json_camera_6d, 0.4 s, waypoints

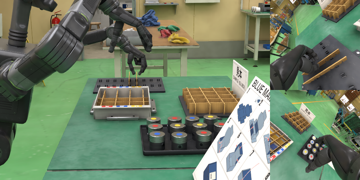R -18 -134 1332, 1 97 25, 98 -6 17, 96, tips 15 -12 123, 21 106 124, 4 106 125, -13 107 122, -28 104 102. L 9 -87 1991, 1 97 26, -100 0 5, 13, tips 15 -33 124, 24 -61 125, 6 -61 125, -10 -40 65, -21 -39 60. Base. Camera 486, -2 -97 -26
{"right": {"position": [-0.018, -0.134, 1.332], "rotation": [-0.177, -0.249, 0.952, 0.984, -0.057, 0.168], "gripper": 0.096, "thumb": [0.015, -0.012, 0.123], "index": [0.021, 0.106, 0.124], "middle": [0.004, 0.106, 0.125], "ring": [-0.013, 0.107, 0.122], "little": [-0.028, 0.104, 0.102]}, "left": {"position": [0.009, -0.087, 1.991], "rotation": [-0.051, 0.256, -0.965, -0.999, 0.000, 0.052], "gripper": 0.013, "thumb": [0.015, -0.033, 0.124], "index": [0.024, -0.061, 0.125], "middle": [0.006, -0.061, 0.125], "ring": [-0.010, -0.040, 0.065], "little": [-0.021, -0.039, 0.060]}, "base": [0.000, 0.000, 0.000]}

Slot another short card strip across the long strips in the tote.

{"right": {"position": [-0.018, -0.134, 1.332], "rotation": [-0.177, -0.249, 0.952, 0.984, -0.058, 0.168], "gripper": 0.096, "thumb": [0.015, -0.012, 0.123], "index": [0.021, 0.106, 0.124], "middle": [0.004, 0.106, 0.125], "ring": [-0.013, 0.107, 0.122], "little": [-0.028, 0.104, 0.102]}, "left": {"position": [0.010, -0.066, 1.996], "rotation": [-0.051, 0.256, -0.965, -0.999, 0.001, 0.053], "gripper": 0.013, "thumb": [0.015, -0.033, 0.124], "index": [0.023, -0.060, 0.125], "middle": [0.005, -0.060, 0.125], "ring": [-0.010, -0.040, 0.066], "little": [-0.021, -0.039, 0.059]}, "base": [0.000, 0.000, 0.000]}
